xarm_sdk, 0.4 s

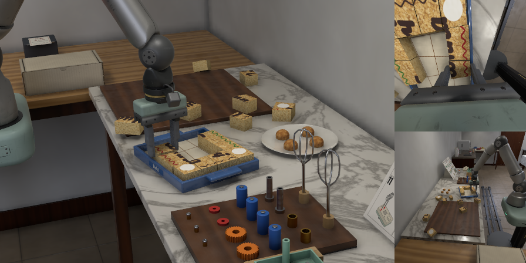R 414 -262 845, 0 0 -100, -98 -20 0, 48. Base. Camera 112 -1574 1441, 26 89 -38, 95 -30 -5
arm.set_servo_cartesian([413.7, -261.9, 844.8, -180.0, 0.3, -78.5])
arm.set_gripper_position(371)
base.move(0.0, 0.0, 0.0)

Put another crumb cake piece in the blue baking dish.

arm.set_servo_cartesian([413.3, -262.1, 841.2, -180.0, 0.3, -78.6])
arm.set_gripper_position(362)
base.move(0.0, -0.1, 0.0)
